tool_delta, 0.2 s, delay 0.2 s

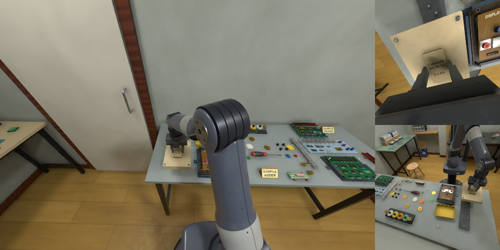R -56 580 463, 1 100 1, 100 -1 -3, 47. Base. Camera 1504, 0 64 77, 100 0 0

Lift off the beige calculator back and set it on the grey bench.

R494410523501500500490 B500500500
